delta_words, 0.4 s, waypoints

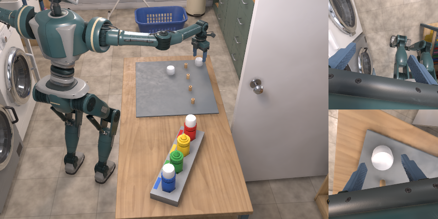R 215 1155 1724, 1 100 -2, 61 -2 -79, 73. L -805 940 1937, 0 100 1, 95 0 -32, 110. Base. Camera 2017, 0 68 73, 100 0 0

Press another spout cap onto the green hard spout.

R down 30 away 1 tipaway 0 close 29 L right 0 B500500500
